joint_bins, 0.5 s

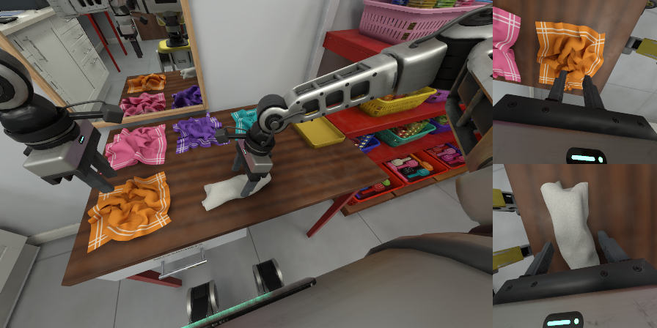R joints 102 42 -119 118 -85 48 -20, 369 -84 779, -1 35 -94, 100 2 0, 80. L joints 90 53 -83 117 93 -96 -24, 387 199 873, 0 0 -100, -100 -2 0, 30. Torso joints 292. Base. Head -17 50. Camera 113 -23 1161, 61 -19 -77, -30 -96 0

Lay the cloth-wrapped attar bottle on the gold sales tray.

118 120 125 122 117 120 134 185 128 128 128 128 128 128 128 69 128 128 128 128 128 128
